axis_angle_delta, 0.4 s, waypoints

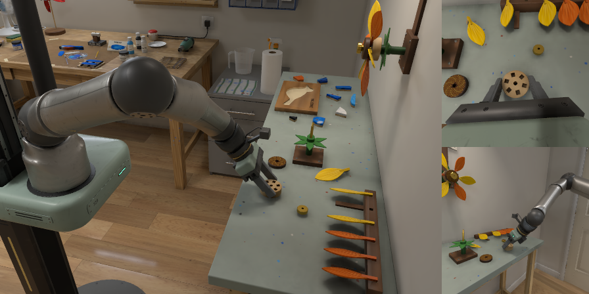R 554 180 28, 63 5 -77, 8 -100 0, 56. Camera 638 -639 658, -23 82 -53, 97 26 -1

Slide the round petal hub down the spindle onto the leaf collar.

position: 2.1 4.9 6.1; rotation: 0.00 -0.01 1.00 8.2; gripper: 4.6
